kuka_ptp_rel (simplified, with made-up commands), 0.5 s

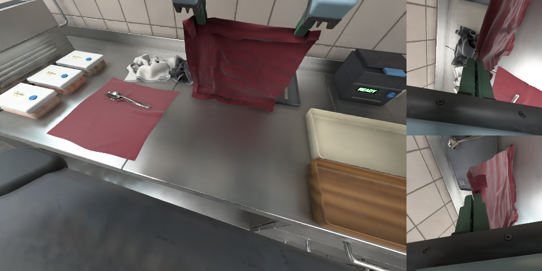R joints 138 21 -79 89 74 -93 -25, 607 -69 272, 59 2 -81, -81 -1 -59, 2. L joints 147 33 -92 95 -97 85 -28, 608 155 273, 59 0 -81, -81 -1 -59, 2. Torso joints 381. Base. Head 17 54. Camera 193 22 393, 56 17 -81, 30 -95 0

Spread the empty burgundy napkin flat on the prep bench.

R: PTP_REL {A1 -2.29, A2 2.81, A3 -0.34, A4 9.70, A5 6.13, A6 -3.13, A7 7.24}
R: GRIP(0.4)
L: PTP_REL {A1 -0.90, A2 3.08, A3 -1.12, A4 9.37, A5 5.46, A6 2.45, A7 5.82}
L: GRIP(0.0)
